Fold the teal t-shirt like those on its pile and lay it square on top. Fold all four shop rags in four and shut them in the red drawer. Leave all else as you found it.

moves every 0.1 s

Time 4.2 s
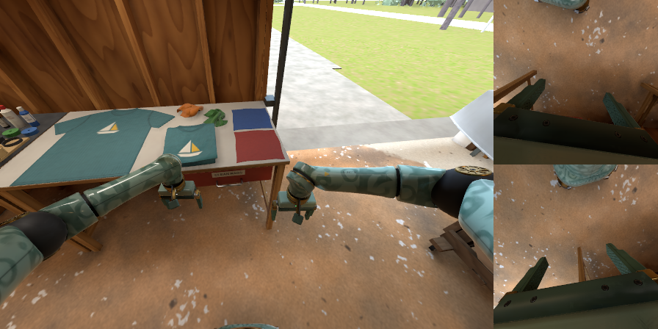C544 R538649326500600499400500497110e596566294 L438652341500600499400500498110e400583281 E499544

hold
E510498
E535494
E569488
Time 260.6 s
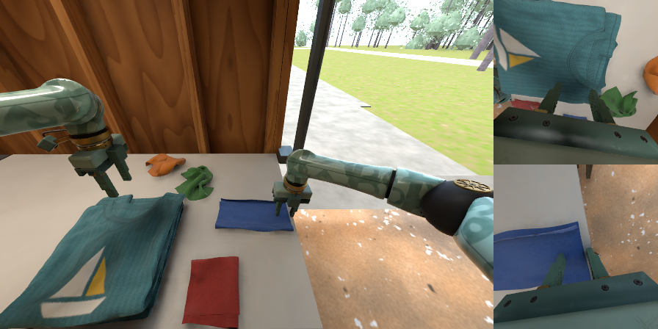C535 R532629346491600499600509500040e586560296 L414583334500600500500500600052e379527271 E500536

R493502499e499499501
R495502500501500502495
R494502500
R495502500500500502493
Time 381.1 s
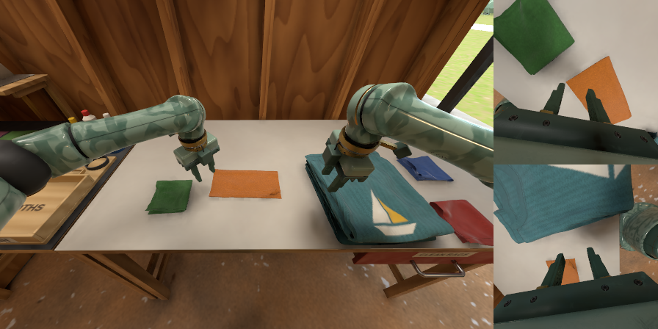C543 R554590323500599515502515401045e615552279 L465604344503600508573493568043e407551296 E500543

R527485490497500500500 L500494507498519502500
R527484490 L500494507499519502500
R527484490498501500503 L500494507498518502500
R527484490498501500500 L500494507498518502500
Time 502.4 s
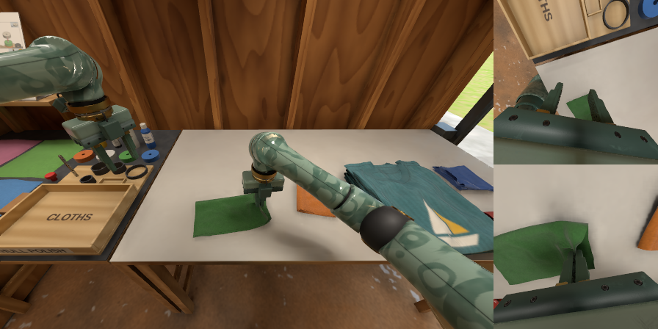C540 R510620334496600500599504514002e567583292 L419575335500600500550500587048e381524273 E500540

R511512498499500504500e509516490
R508510499500500503500
R506507499500500502500
R505507499500500502500
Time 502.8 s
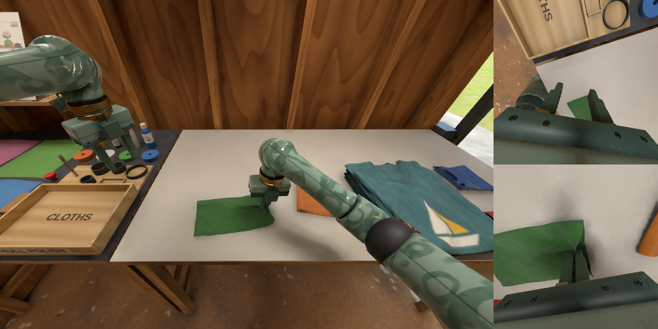C540 R513624333492600499599508514002e570588289 L419575335500600500550500587048e381524273 E500540

R504505499500500502510
R503503499500500502509
R502500500500500501512
R502499500
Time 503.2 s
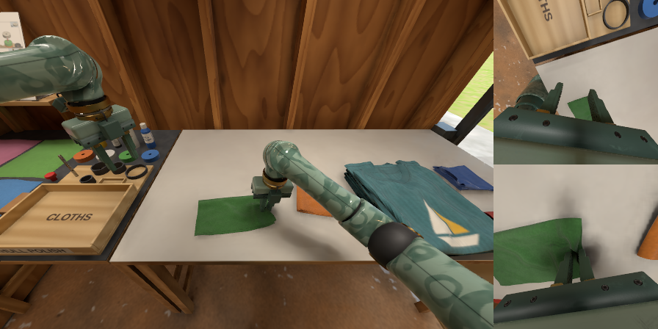C540 R514625333489599499598511514022e572589287 L419575335500600500550500587048e381524273 E500540

R502496500500500499522
R502490500
R502486501500500500514
R502485501
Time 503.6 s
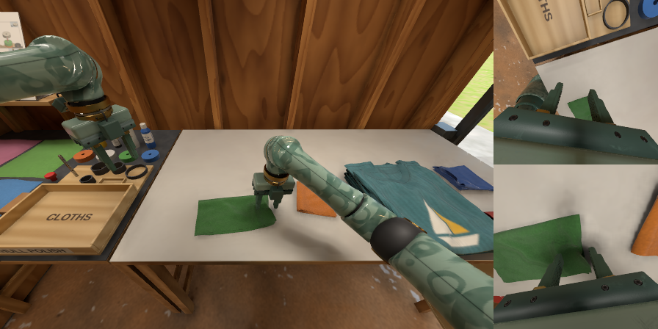C540 R515622334490600499599510514049e573587289 L419575335500600500550500587048e381524273 E500540

R501489500
hold
R500499499
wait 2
R498506506500502502496
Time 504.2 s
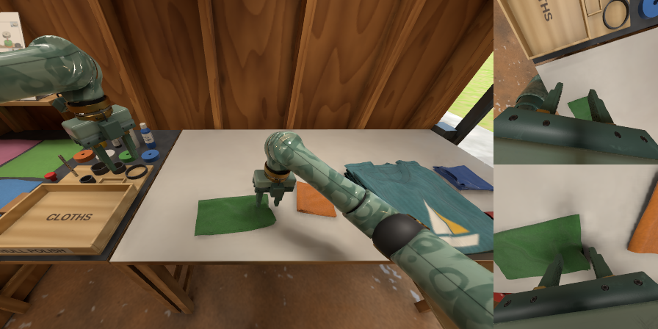C540 R515619334490599499599510514049e573585290 L419575335500600500550500587048e381524273 E500540

R496513512500504503500
R496514509
R499510503
R500508500
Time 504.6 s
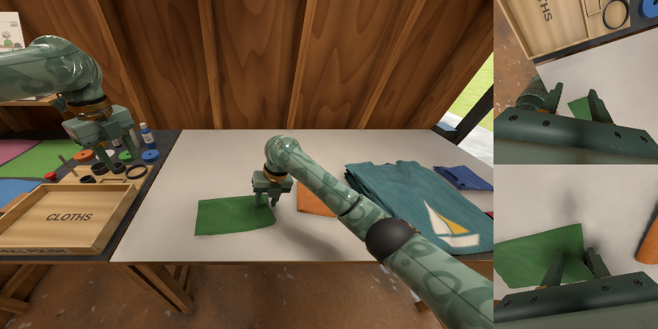C540 R514624337487599499599513510045e570588289 L419575334500600500550500587048e381524273 E500540

R500508499500500500500
R500508500
R500507500500500500497
R499507500500500501500
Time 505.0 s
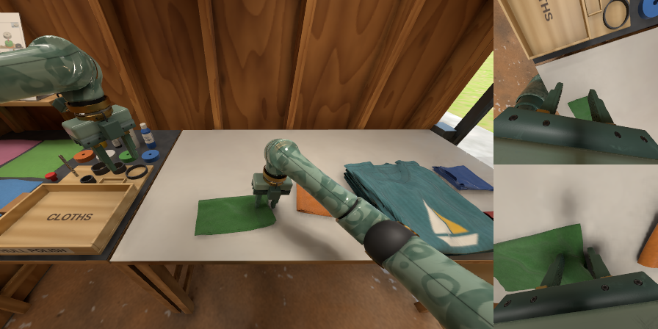C540 R514626338488599499599512511042e570589289 L419575335500600500550500587048e381524274 E500540

R497507500499500502496
R497507499499500503500
R495507499500500504495
R494507499500500504500
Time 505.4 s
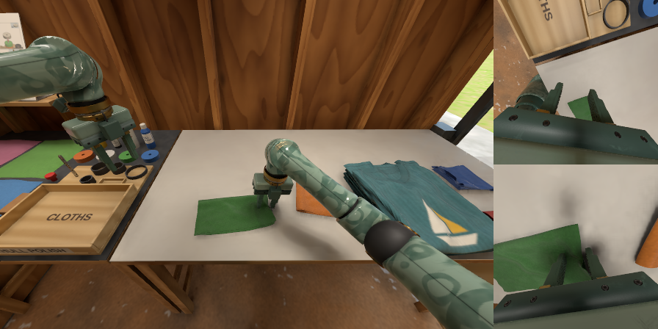C540 R515626338488599499599512510037e570589288 L419575335500600500550500587048e381524274 E500540

R492507499499500505494
R491507499499500505500
R490507499499500506494
R489507498500499507500
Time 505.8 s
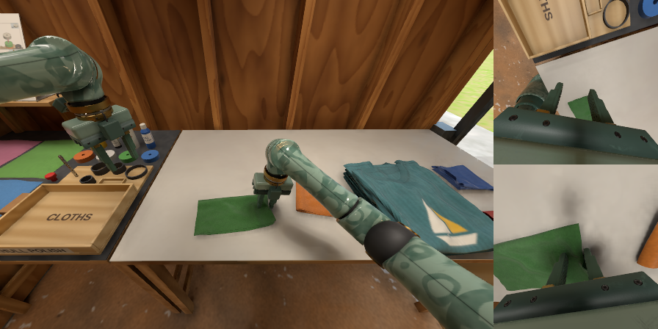C540 R514626338486599498598514509031e570589289 L419575335500600500550500587048e381524274 E500540

R490507499500499507490
R490507499499499507490
R491507500499500507500e497510492
R490507499500499507500
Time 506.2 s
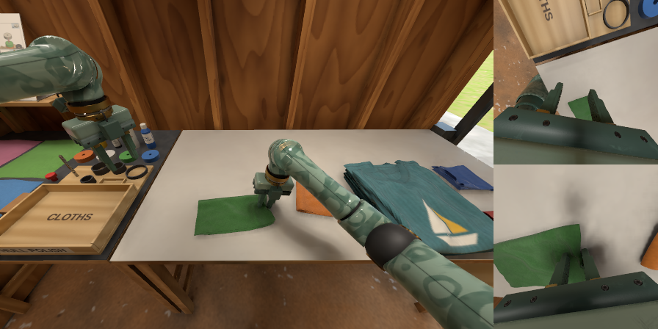C540 R513626338481598498598519509024e570591288 L419575335500600500550500587048e381524274 E500540

R490508499500499507492
R489508499499499507500
R492507500499500507497
R491508500500500507500
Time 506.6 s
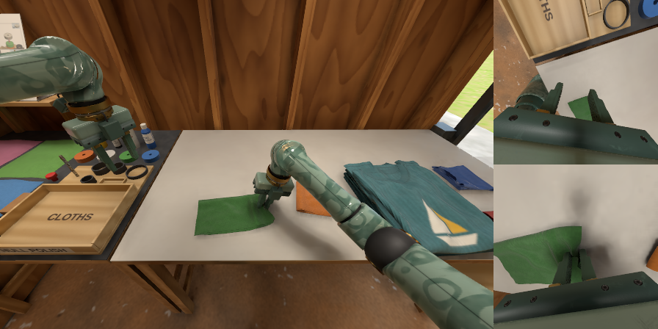C540 R512626337475597497596525510017e570592286 L419575335500600500550500587048e381524274 E500540

R492508500500499506495
R492508500499499506500
R492508500499499506493
R491508500500500505500
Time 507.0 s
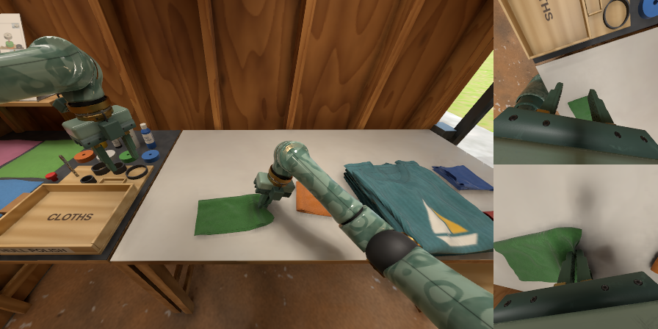C540 R511626337470595496595530510006e571593285 L419575335500600500550500587048e381524274 E500540

hold
R493507500
R492507500
hold
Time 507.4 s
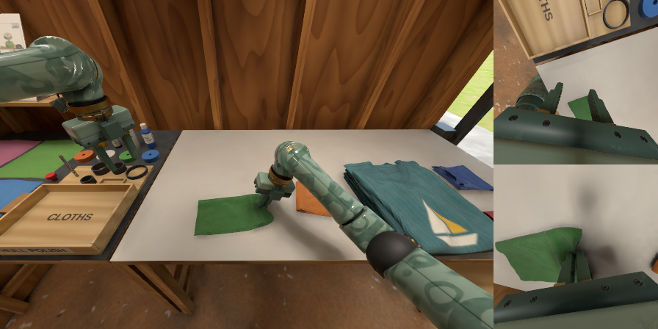C540 R511626337469595497595531509006e571593285 L419575335500600500550500587048e381524274 E500540

hold
hold
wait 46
R492499499500499499500
R490492499501499496500
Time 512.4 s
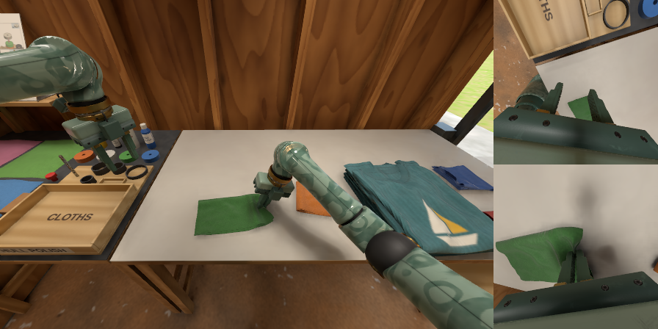C540 R510626337470595496595530510005e570593285 L419575335500600500550500587048e381524274 E500540

R491485499501500494500
R495482498501500493495
R496481498501500493500
R495483499501500494500
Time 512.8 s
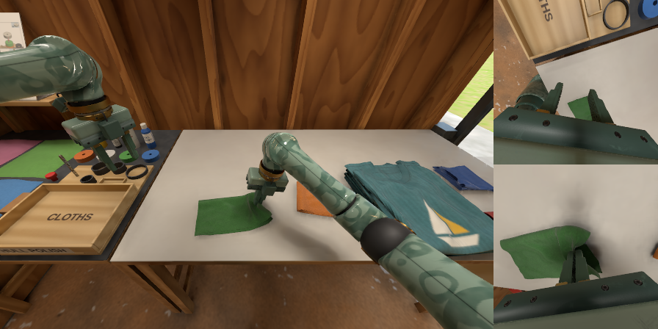C540 R507619336479598498597521510003e568587290 L419575335500600500550500587048e381524273 E500540

R496489499501500496500
R499496499500500498500
hold
hold
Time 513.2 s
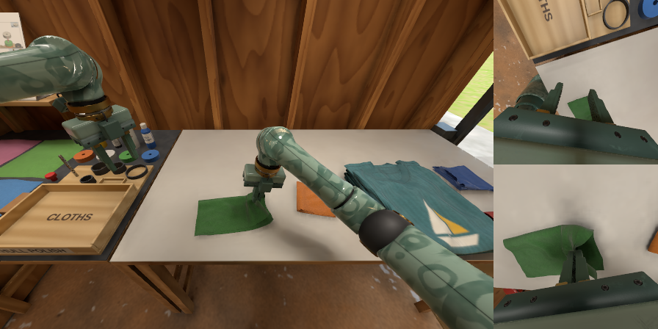C540 R506617336483599498598517510003e567584291 L419575335500600500550500587048e381524273 E500540

hold
hold
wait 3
R505505498500500499500
R511510497500500498500
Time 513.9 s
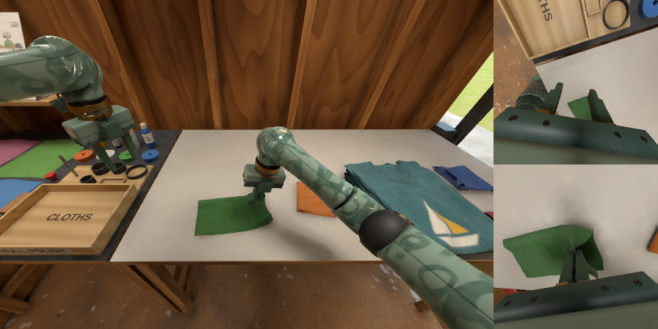C540 R507617336484599498598517510003e567585291 L419575335500600500550500587048e381524273 E500540

R514513497500500498500
R513512498501500498500
R511511498
R509508498500500499500
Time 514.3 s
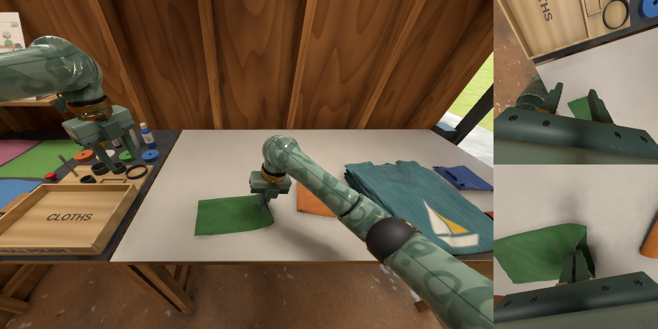C540 R512623335486599499598514510003e571588289 L419575335500600500550500587048e381524273 E500540

R508507498e503507495
R508507499500500500510
R506504499500500500508
R503501499500500500509
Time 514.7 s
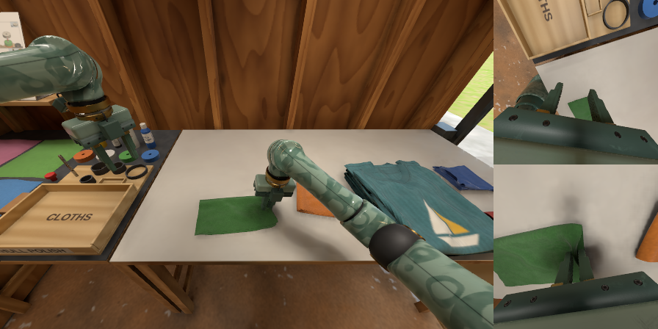C540 R515625335486599498598514510011e572590287 L419575335500600500550500587048e381524273 E500540

R502499499
R502498500500500499509
R503490500500500498500
R503481500500500496508
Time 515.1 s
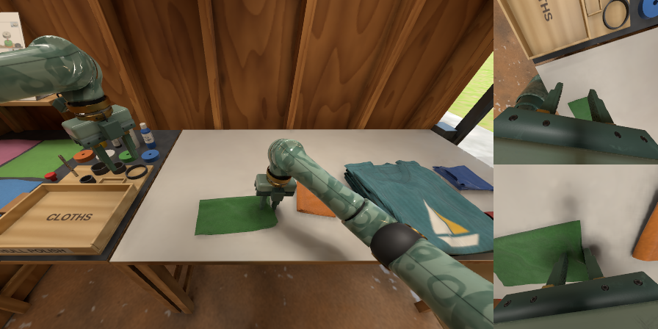C540 R516624335487599498599513510031e573589287 L419575335500600500550500587048e381524273 E500540

R504476500501500495500
R504478500501500495500
R503486500
hold
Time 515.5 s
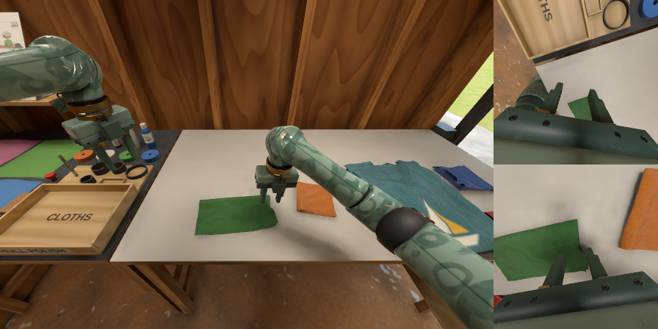C540 R518616335493600500599507511039e575582292 L419575335500600500550500587048e381524273 E500540

R500499499
hold
R502498500500500500503 L501501499500501500500
R513493503500501500500 L509507497501507500500
R525486507500503499507 L517514495501513499500
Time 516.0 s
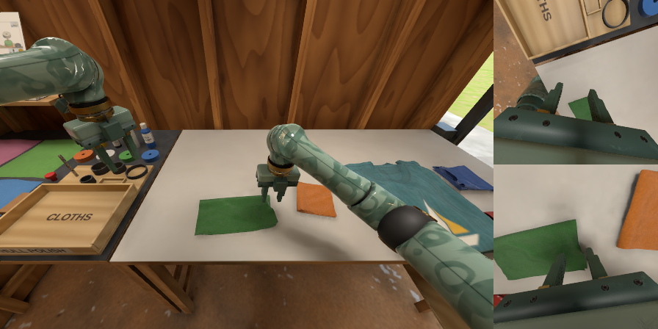C540 R518615335493600499599507510039e576581292 L420575334500600500551500586048e381525274 E500540

R532482508500503499500 L522518494500516499500
R533482508500503499510 L522518494500516499500
R532482508500503499500e519488499 L522519494501516499500
R532483508500503499504 L522518494501516498500
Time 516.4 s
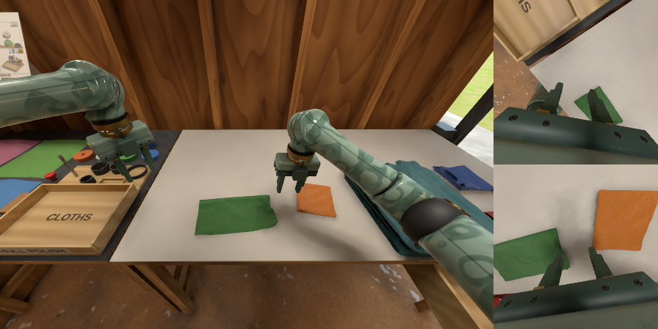C540 R533607339495600500600505505049e585575292 L429584332501600501571499570048e382529276 E500540

R532482508500503498500 L522518494501516498500e505507507
R533482509500504498503 L522518494501516498500
R532482509500504499500 L522518494501516499500
R532483508500503499503 L522518494500517499500
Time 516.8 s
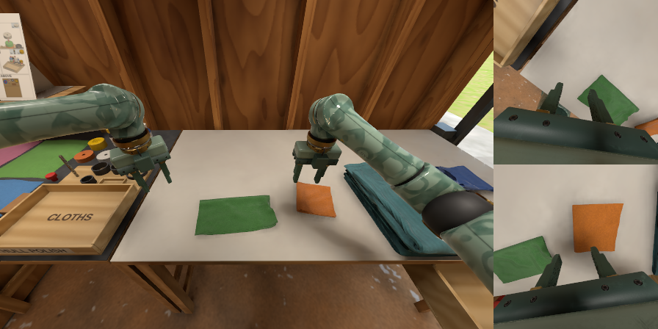C540 R546600343497600500600503500056e592569291 L438592330504600501585496552048e385533280 E500540

R532482508500503499500e519477498 L522518494500517499500
R533483508500503498504e518476498 L521518494501516498500
R532482508500503498500 L522518494501516498500
R532482508500503499503 L521518494501516499500
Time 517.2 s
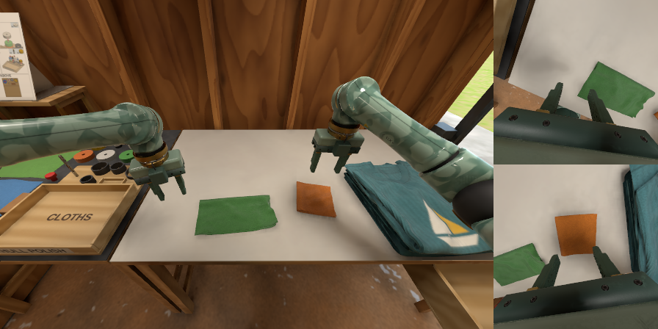C540 R560593346499600500600501496063e599560290 L448600328506600501595495530048e388538284 E500540

R532482509500504499500 L522518494501516499500
R530484508500503499500e510482497 L521517494501515498500
R519489504500502499500 L513511496500509499500
R507495501 L504504498
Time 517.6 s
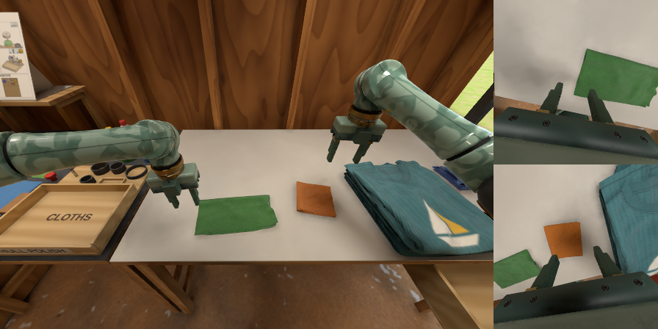C540 R571587349500600500600500492066e603554289 L455607326507600500599493511048e392543287 E500540

hold
hold
L506514502501501499497
L513530504501501498500
